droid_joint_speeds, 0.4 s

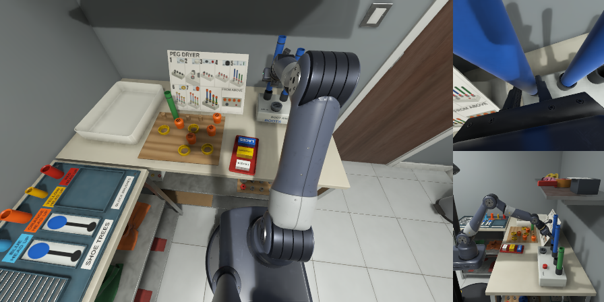R joints 6 43 64 0 28 1, 752 -75 182, 70 -8 -71, -11 -99 0, 31. Torso joints 480. Base. Head 0 56. Camera 13 153 643, 56 0 -83, 0 -100 0

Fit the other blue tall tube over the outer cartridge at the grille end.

[0.01, 0.03, -0.01, 0.02, -0.03, -0.02, 0.76, 0.000, 0.000, 0.000, 0.000, 0.00, 0.00]
